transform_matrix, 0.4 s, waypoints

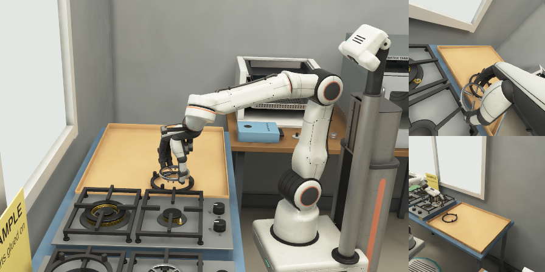R 483 -42 942, 0 -1 -100, 31 -95 1, 91, tips 22 10 177, 34 122 178, 9 123 177, -15 61 79, -31 60 72. Base. Camera 671 1443 1676, -17 -91 -38, -98 17 3
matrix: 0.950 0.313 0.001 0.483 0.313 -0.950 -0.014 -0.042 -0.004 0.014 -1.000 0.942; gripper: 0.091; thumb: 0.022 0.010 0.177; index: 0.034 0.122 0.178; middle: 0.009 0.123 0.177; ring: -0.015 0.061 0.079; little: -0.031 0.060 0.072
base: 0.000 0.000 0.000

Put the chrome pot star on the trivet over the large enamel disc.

matrix: 0.894 0.448 -0.009 0.500 0.448 -0.894 -0.003 0.058 -0.009 -0.001 -1.000 0.939; gripper: 0.077; thumb: 0.023 0.036 0.175; index: 0.033 0.109 0.177; middle: 0.009 0.109 0.176; ring: -0.015 0.062 0.079; little: -0.031 0.059 0.072
